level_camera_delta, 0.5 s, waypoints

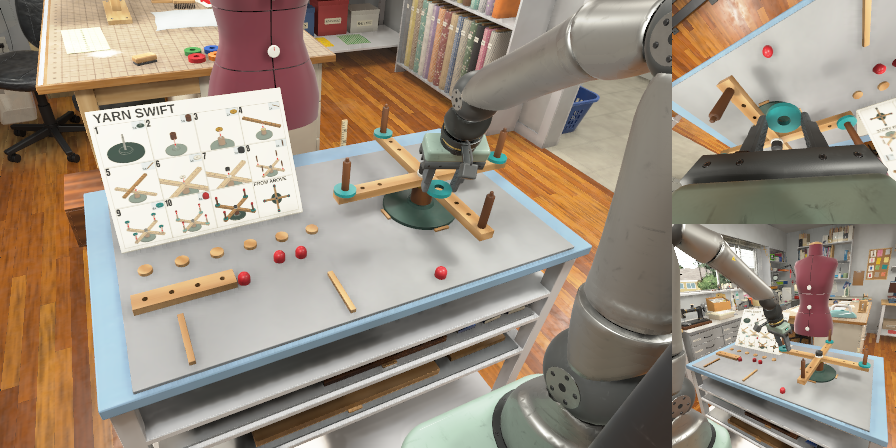R 227 499 763, -3 95 31, -100 -1 -7, 47. Base. Camera 714, 3 62 78, 100 -5 0

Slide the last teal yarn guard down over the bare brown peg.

R609495511495503500490
